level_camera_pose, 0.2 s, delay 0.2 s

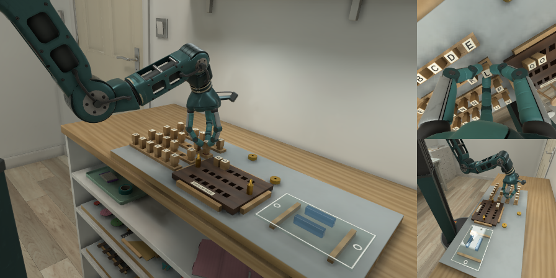R 14 332 807, 13 99 -12, -26 -8 -96, 17, tips 0 -18 153, 14 8 151, -14 8 152. Base. Camera 402, 2 37 93, 100 -6 0
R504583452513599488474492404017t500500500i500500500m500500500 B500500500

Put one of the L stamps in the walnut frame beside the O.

R507571444512599489475492404002t500507497i495497498m506496497
